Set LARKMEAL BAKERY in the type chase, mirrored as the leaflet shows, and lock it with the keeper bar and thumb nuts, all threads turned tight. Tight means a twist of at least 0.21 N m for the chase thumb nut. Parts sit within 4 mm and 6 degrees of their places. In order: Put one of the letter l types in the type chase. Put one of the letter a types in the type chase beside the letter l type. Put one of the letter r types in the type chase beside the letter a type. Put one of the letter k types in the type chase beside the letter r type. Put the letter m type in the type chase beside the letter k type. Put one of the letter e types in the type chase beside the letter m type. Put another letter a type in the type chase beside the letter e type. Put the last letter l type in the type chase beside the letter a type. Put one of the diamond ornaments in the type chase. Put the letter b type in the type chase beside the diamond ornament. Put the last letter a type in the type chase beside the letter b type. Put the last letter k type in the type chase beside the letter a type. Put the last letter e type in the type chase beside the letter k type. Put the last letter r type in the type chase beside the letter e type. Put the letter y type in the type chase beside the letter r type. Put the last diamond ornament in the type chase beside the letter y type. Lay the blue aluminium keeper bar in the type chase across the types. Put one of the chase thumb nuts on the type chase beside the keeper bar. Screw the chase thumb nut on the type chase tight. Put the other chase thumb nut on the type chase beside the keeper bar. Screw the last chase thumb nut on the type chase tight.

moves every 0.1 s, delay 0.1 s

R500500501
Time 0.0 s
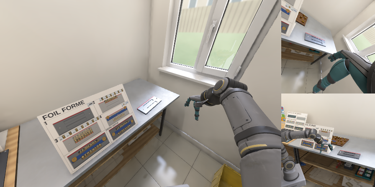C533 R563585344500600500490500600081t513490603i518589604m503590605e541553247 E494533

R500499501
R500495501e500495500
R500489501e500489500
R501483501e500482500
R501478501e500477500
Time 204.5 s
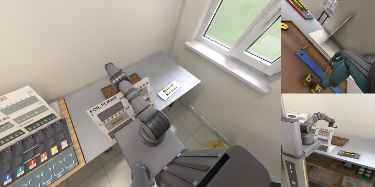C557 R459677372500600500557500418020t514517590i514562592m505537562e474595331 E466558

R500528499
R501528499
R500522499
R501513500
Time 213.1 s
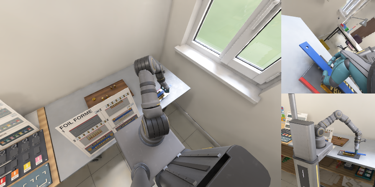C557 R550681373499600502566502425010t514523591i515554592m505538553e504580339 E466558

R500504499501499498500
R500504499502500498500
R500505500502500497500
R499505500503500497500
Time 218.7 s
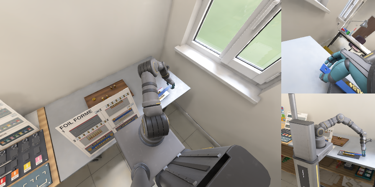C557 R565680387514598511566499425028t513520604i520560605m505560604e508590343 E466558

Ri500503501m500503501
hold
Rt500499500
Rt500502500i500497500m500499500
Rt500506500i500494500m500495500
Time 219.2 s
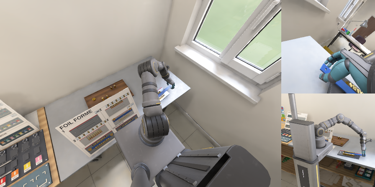C557 R565680387514598511566499425031t513518604i520561606m505561605e508590343 E466558

Rt500505500
Rt500505500i500494500m500495500
Rt500504500i500494500m500495500
Rt500499500i500498500m500495500
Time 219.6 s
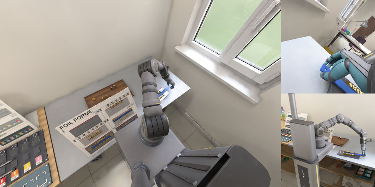C557 R565680387514598511566499425021t513522605i520555606m505556605e508590344 E466558

Rt500505499i499496499m500498499
Rt501513496i499494497m500496497
Rt502521493i499491496m500494496
Ri499491497m500493497
hold
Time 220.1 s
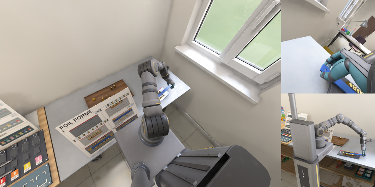C557 R565680387514598511566499425018t513524604i520554605m505554604e508590343 E466558

Ri498490497m499492497
Ri498489497
hold
hold
R500501500497500502500
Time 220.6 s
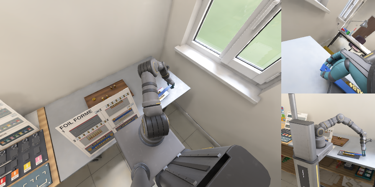C557 R565680387514598511566499425018t513524604i520554606m505555605e508590344 E466558

R500501501494500506500
R501502501490501509500
R501502501488501512500
R499503499488502512500
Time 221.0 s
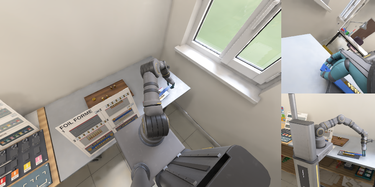C557 R565680387507600503566498425018t513524604i520554606m505555605e511591344 E466558

R497503498488502512500
R491503493491501510500
R487502488493500507500
R484501485496500505500
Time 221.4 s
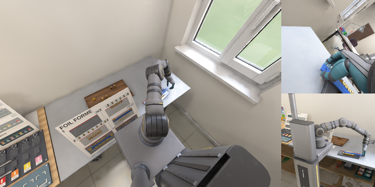C557 R563682385494599490565496424018t513524604i520554606m505555605e518598345 E466558

R483500486497500504500
R488500490
hold
R498500498499500500500
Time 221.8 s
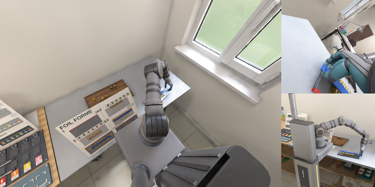C557 R558682381490599487565497424018t513524604i520554606m505555605e515594345 E466558

hold
hold
R497500497498500500500
R494500495496500501500
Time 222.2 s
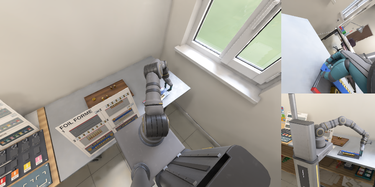C557 R557682380490599486565496424018t513524604i520554606m505555605e515594345 E466558

R491500493
R491500493
R491498493501499498500
R491497493503499496500
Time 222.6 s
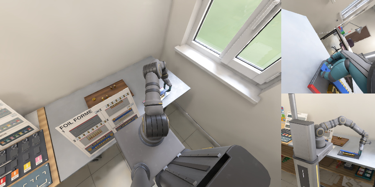C557 R555682378490598483565494424018t513524604i520554606m505555605e514594345 E466558

R492496493504500495500
R494496494504500496500
R497497497503500497500
R498498499502500498500
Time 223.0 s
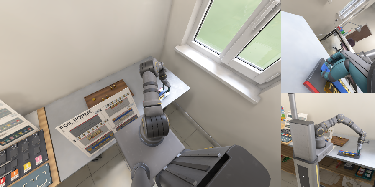C557 R553681376495599488565494425018t513524604i520554606m505555605e509589343 E466558

hold
R500499500500500499500
R501499500500500499500
hold
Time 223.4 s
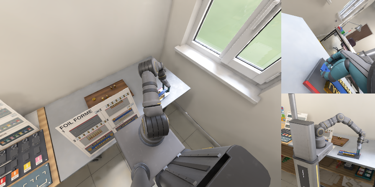C557 R552681376496599489565494424018t513524604i520554606m505555605e508588343 E466558

R500500500501500499500
hold
R499500500
hold
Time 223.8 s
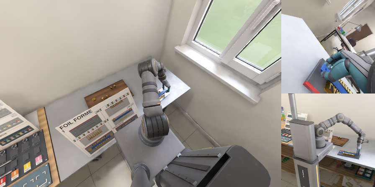C557 R553681376498599490565494424018t513524604i520554606m505555605e508588343 E466558

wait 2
R500501499500500501500
hold
R500502499
R500501500500500501500
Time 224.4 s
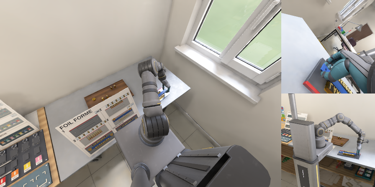C557 R552681376497599490565494424018t513524604i520554606m505555605e508588343 E466558

R499501501
R499501501
hold
hold
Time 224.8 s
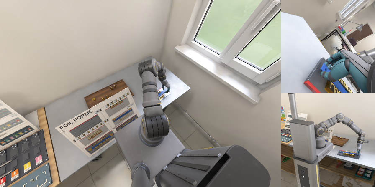C557 R552682376496599490565495424018t513524604i520554606m505555605e508588343 E466558

R500500500
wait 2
R501503500498500501500
R501505500497500502500
R501506500497500503500
R500505501
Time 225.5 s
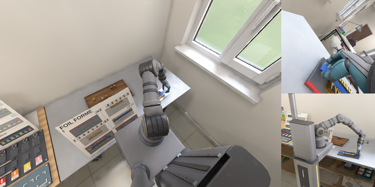C557 R553683376495599488565494425018t513524604i520554606m505555605e509589343 E466558

R500503500
hold
hold
Rt501509498i499494499m500496499
Rt501500500i500499500m500499500
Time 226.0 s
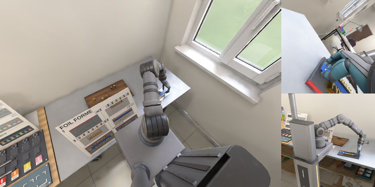C557 R553683376493599487566495425018t513524604i520554606m505555605e510590344 E466558

Rt500499500i500501500m500501500
Rt500498500i500502500m500502500
Rt500498500i500502500
Rt500496500i500503500m500503500
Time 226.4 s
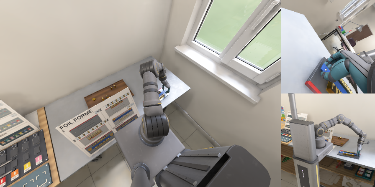C557 R553683376493599487565495425020t512524604i520556606m505557605e510590344 E466558

Rt500490500i500510499m500507499
Rt500488501i500511500m500507500
Rt501487501i500511499m500505500
Rt501487501i500502500
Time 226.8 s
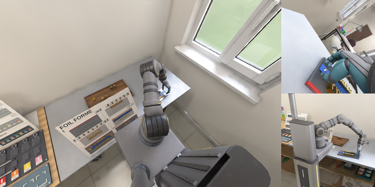C557 R553683376493599487565495425032t512520603i520565605m505563605e510590344 E466558

Rt501487501i500498500
Rt501488501
Rt501489501
R498501501
R498496501
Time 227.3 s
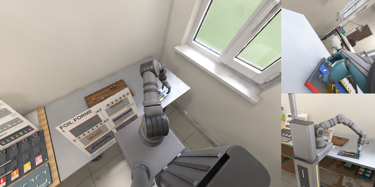C557 R553683376493599487565495425038t512514604i520564605m505564605e510590344 E466558

R498488501t501491500
R488478500t501496500
R470471499500499500500t500505500
R447473499501498500500t499508500
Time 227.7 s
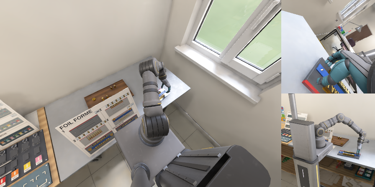C557 R551679376493599487565495425046t513506605i520564605m505564605e509588343 E466558

R430480498501497499500e468476484
R422488497501497499500t499505500
R418492496502496499500
R418495496503495499500
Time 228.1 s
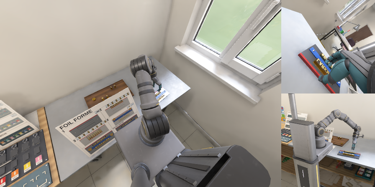C557 R528672375495599489568495427038t512514605i520564605m505564605e499579338 E466558

R417497496503494499500
R417500497504493499500
R418502497504492499500
R419504496505491498500
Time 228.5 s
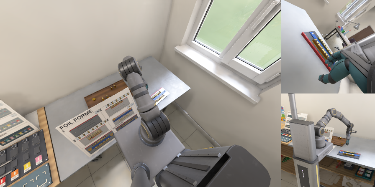C557 R501671374497600493573497432037t512515605i520564605m505564605e487577332 E466558

R420505496505491498500
R431508496505492499500
R451513498504494500500
R473513499
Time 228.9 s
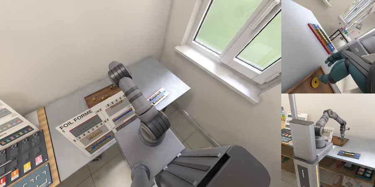C557 R475674373500600498580499439037t512515605i520564605m505564605e476582327 E466558

R489509500
hold
hold
R501500500
hold
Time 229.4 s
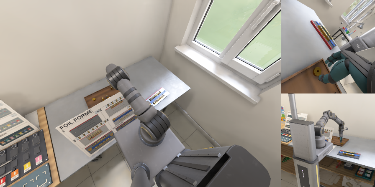C557 R470677373499600500581500441037t512515605i520564605m505564605e473585327 E466558

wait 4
R501503501
R501508502500499499500
R502516503
R502522504
R501521503
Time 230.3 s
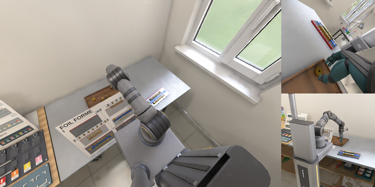C557 R470679373500600500581500442037t512515605i520564605m505564605e473587327 E466558

R501517502
R500509500
hold
hold
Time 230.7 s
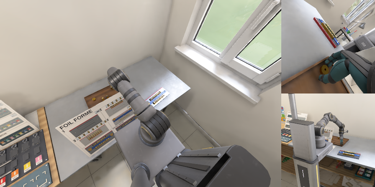C557 R471685374500600500581499442037t512515605i520564605m505564605e473592329 E466558

hold
Rt500505500i500495500m500495500
hold
Rt500505500i500495500m500495500
Rt500505500i500495500m500495500
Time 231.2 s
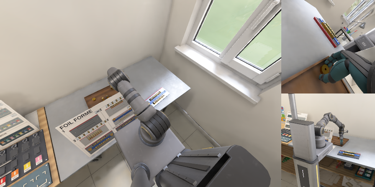C557 R471685374500600500581500442032t512517605i520561605m505561605e473592329 E466558

Rt500505500i500495500m500495500
Rt500506500i500495500m500495500
Rt500504500i500495500m501495500
Rt500504499i500499500m500499500
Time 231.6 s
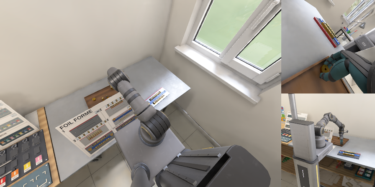C557 R471685374500600500581500442023t512520605i520556606m505556606e473592329 E466558

Rt501509498i499497499m500497499
Rt501513496i499496498m500496497
Ri499495498
Rt501513496i499493498m500493497
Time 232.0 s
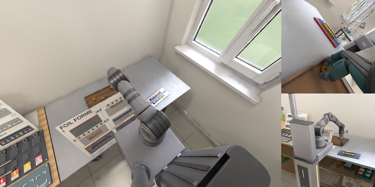C557 R471685374500600500581500442021t513522605i520555605m505555606e473592329 E466558

Rt501512497
hold
hold
R500490501
R503479501
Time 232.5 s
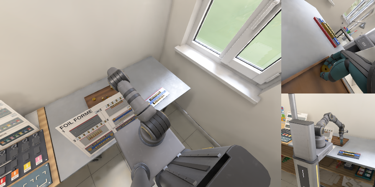C557 R471685374500600500581500442020t513522604i520555605m506555605e473592329 E466558

R518468501500496500500
R537465501500492500500
R559471501500488500500e519456492
R572480502500486500500e524460494
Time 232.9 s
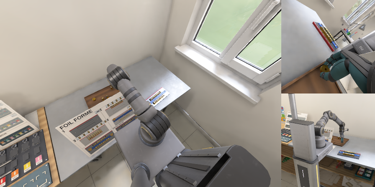C557 R475677374500600500583500445020t513522605i520555605m505555605e474584327 E466558

R580488501500485500500
R582492502500485499500
R583494501500487499500
R583497502500489499500
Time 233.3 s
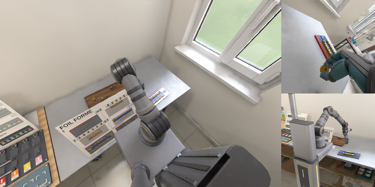C557 R500671375500600500591500459020t513522605i520555605m505555605e482572325 E466558

R583499502500491500500
R583501502500492500500
R582503502500494500500
R577505501500495499500
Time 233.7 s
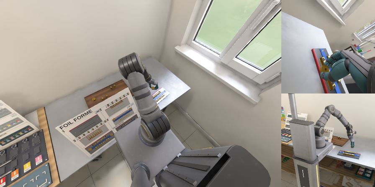C557 R528671375500600500596500471020t513522605i520555605m505555605e491568327 E466558

R560509501500496499500
R539513501
R519511501
hold
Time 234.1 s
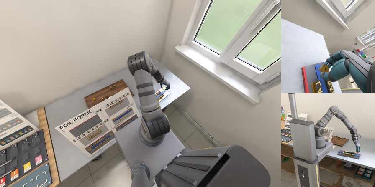C557 R550674376500600500597500475020t513522605i520555605m505555605e498570332 E466558

hold
hold
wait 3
R499500501
hold
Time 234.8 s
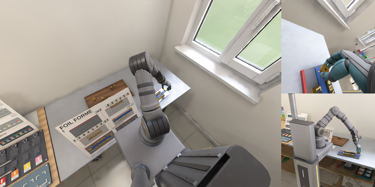C557 R552675376500600500597500476020t513522605i520555605m505555605e499571333 E466558

hold
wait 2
R500504499
R500509499
R500512499
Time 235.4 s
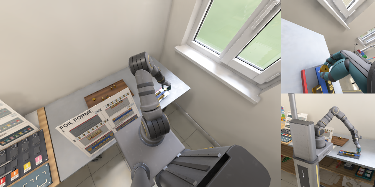C557 R552676376500600500597500476020t513522605i520555605m505555605e499571333 E466558

R500510500501500500500
R500507500
R499504500
R500502500
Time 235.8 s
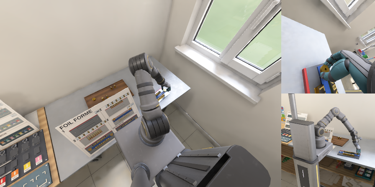C557 R552679376500600500597500476020t513522605i520555605m505555605e499574335 E466558

R500501500
hold
R500500501
R500500501
R499501501
R500501500500502500500
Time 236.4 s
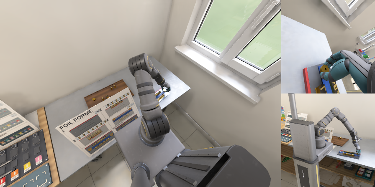C557 R552680376500600501597500476020t513522605i520555605m505555605e498574335 E466558

R500501500500506500500e506502503
R500501500500514500500
R500502500500522501500
R500502500500527501500
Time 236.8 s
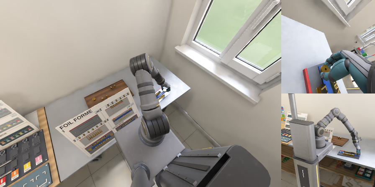C557 R552680376500600501595500470020t513522605i520555605m505555605e500575336 E466558

R500502500500530501500
R500502500500529500500i500495499m499494499
R500502500499526500500
R500502500499518500500
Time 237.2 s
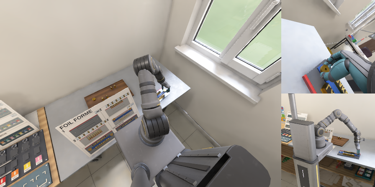C557 R552681376500600501581501441020t513522605i520554605m505555605e503579339 E466558

hold
hold
hold
hold
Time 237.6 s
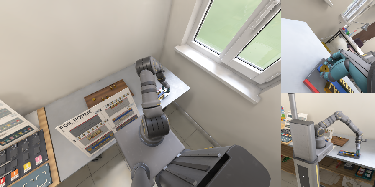C557 R552681376500600500570500429020t513523605i521555606m505556606e505582340 E466558

Rt500509498i499495499m500495498
Rt500503499i500498499m500498499
Rt500499500i500501500m500501500
Rt500499500i500501500m500501500
Rt500498500i500502500m500502500
Rt500497500i500502500m500502500
Rt500494500i500506500m500506500
Rt500494500i499507500m500507500
